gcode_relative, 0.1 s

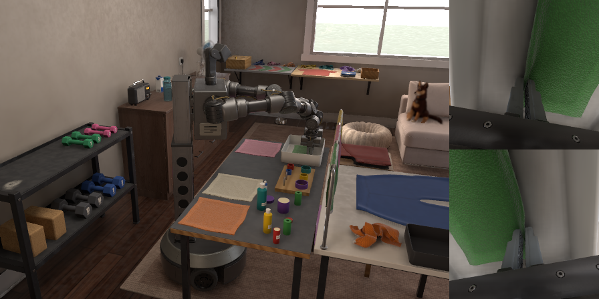R 630 -53 29, 0 0 -100, 94 -34 0, 6. L 685 97 28, 0 0 -100, -94 34 0, 5. Base. Camera 24 -2167 906, 5 93 -36, 100 -5 1

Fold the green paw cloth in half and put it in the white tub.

T1 G91 G1 X0.0 Y0.0 Z0.0 A0.0 B0.0 C0.0 S7.3
T2 G91 G1 X-0.2 Y0.1 Z0.3 A0.0 B0.0 C0.0 S14.6
